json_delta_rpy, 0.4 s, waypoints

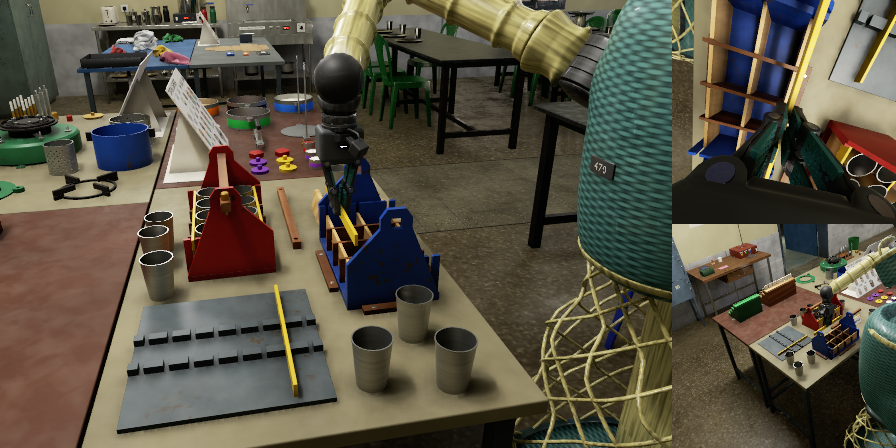R 615 -174 946, 0 -1 -100, 100 0 0, 5. Base. Camera 808 785 1337, -17 -90 -41, -98 20 -1

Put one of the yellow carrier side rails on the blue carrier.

{"arm": {"position": {"x": 0.4, "y": 0.2, "z": -10.0}, "rotation": {"roll": 1.8, "pitch": 0.3, "yaw": 0.0}, "grip": 0.00}}
